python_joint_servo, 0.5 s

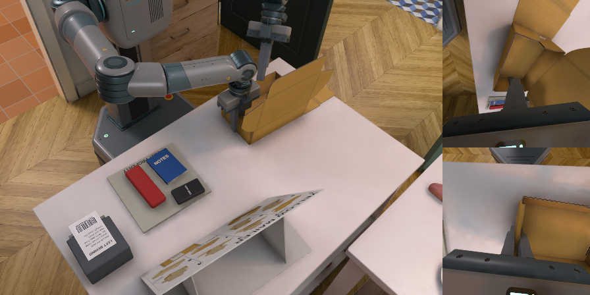R joints 100 18 -100 89 99 -83 78, 633 -39 17, 0 0 -100, 15 99 0, 8. L joints 106 47 -96 119 92 -54 4, 601 96 130, 33 -50 -80, 91 38 14, 0. Torso joints 554. Base. Camera 1187 -677 1021, -42 43 -80, 69 72 3
right.servo_j([1.738, 0.314, -1.753, 1.548, 1.730, -1.446, 1.366])
right.gripper.move(0.008)
left.servo_j([1.851, 0.826, -1.681, 2.072, 1.597, -0.939, 0.076])
left.gripper.move(0.000)
torso.move(0.554)
base.move(0.000, 0.000, 0.000)

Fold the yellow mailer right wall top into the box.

right.servo_j([1.716, 0.313, -1.764, 1.547, 1.715, -1.424, 1.370])
right.gripper.move(0.000)
left.servo_j([1.510, 0.807, -1.506, 2.395, 0.685, -0.906, 1.054])
